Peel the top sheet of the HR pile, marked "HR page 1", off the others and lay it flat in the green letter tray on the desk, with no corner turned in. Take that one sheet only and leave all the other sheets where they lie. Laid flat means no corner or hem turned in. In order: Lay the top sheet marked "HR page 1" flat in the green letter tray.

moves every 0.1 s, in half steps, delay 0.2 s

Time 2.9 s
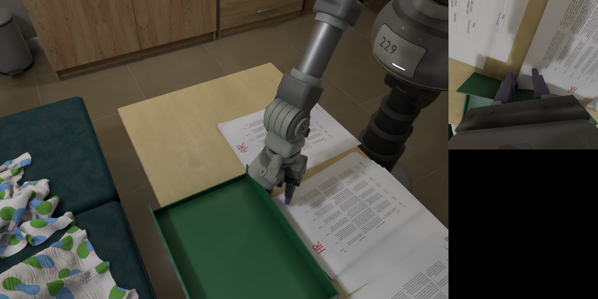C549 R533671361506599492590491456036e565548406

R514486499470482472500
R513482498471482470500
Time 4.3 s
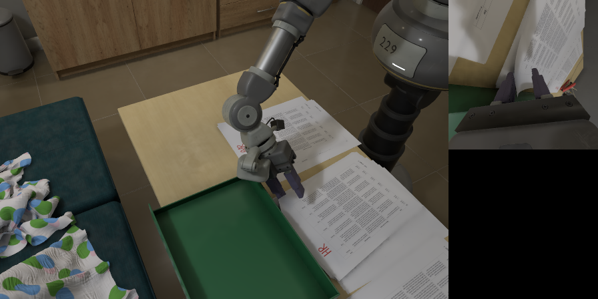C549 R540666358553578465578440485036e556569426

hold
hold
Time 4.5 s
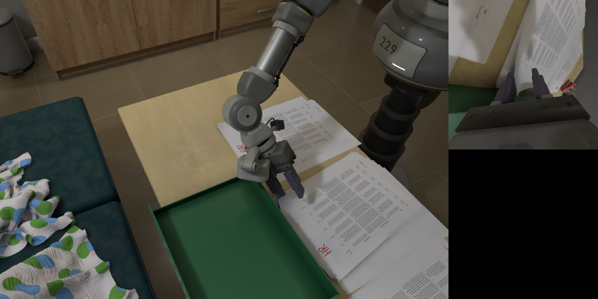C549 R540666358553578465579440485036e556569426

hold
hold
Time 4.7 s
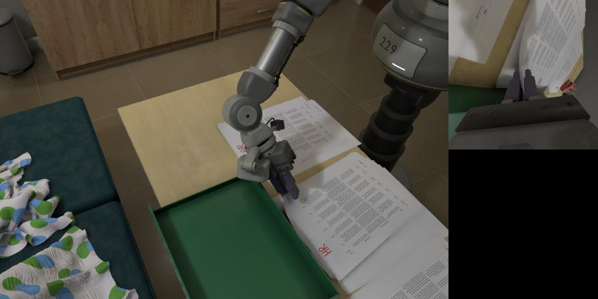C549 R540666358552578465579440485002e556569426

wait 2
R509474499497502500500
R518448497
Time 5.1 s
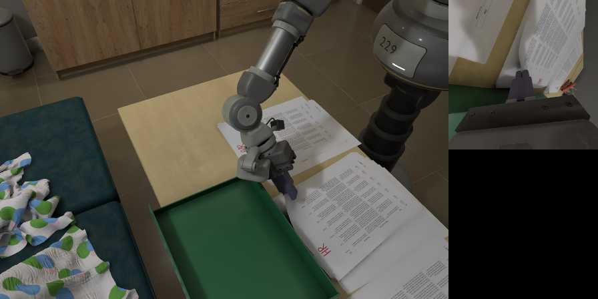C549 R540666358552578465579440485002e556569426

R524416495496504501500
R528398494497506502500
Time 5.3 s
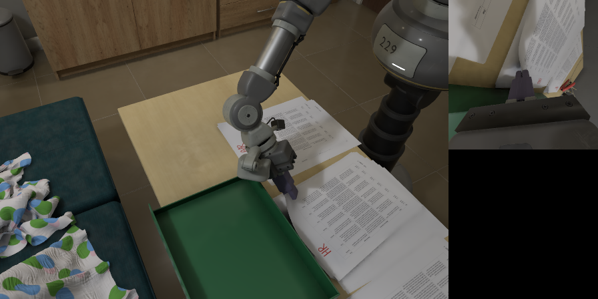C549 R540665358552577464578440485002e556568426

R527380493497512502500
R527366493497518502500
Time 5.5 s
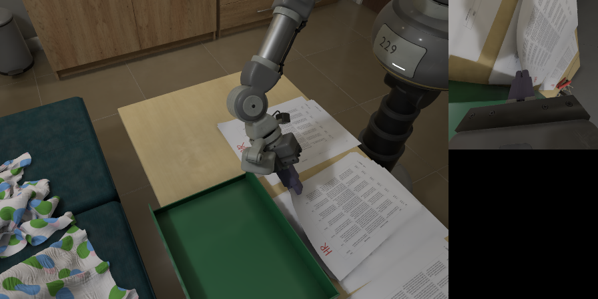C549 R542658357551577463579440484002e554561428

R526356491495524504500
R524350492494530502500
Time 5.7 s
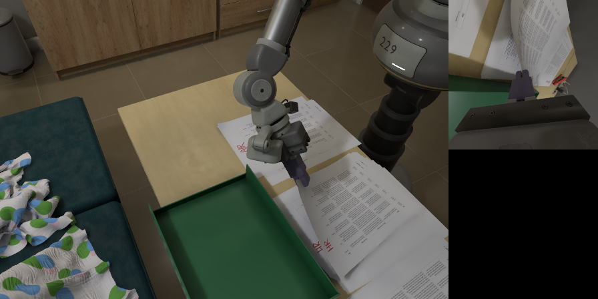C549 R545646356549578460579441481002e553545433

R521346492494534499500
R517344493493540497500
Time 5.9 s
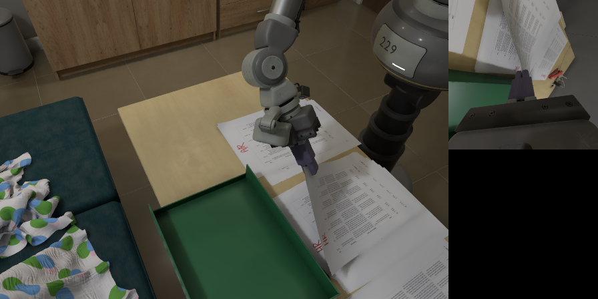C549 R546635356544578455578442476002e553534437

R510344493495542496500
R504344495495544496500
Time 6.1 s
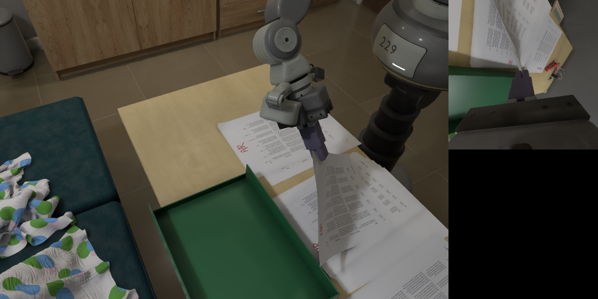C549 R547625355541577451576441471002e554528439

R499344496496544495500
R495344496496546495500
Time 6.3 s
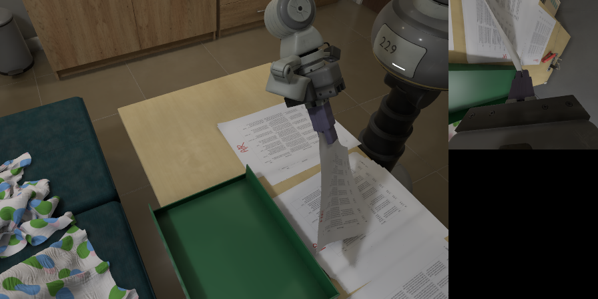C549 R548610354534576444570440461002e559512446

R490344497495546494500
R489352498495544494500
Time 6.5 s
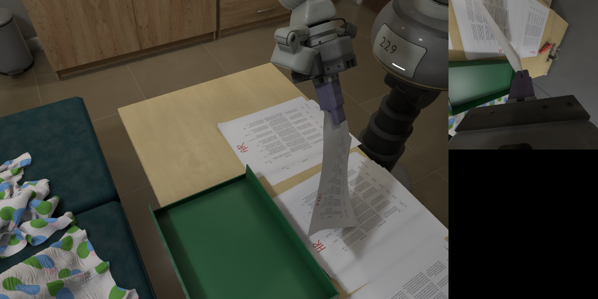C549 R548598354527575439564439454002e564503449

R492392499495532494500
R494438499
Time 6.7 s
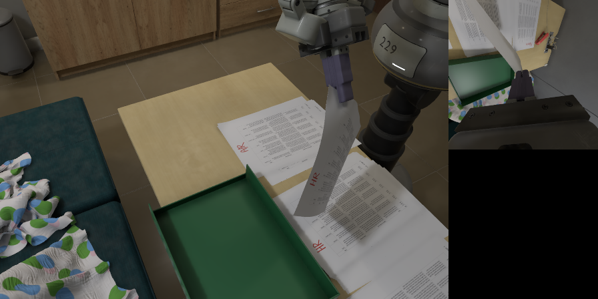C549 R547588354522574436559438448002e567498451

hold
hold
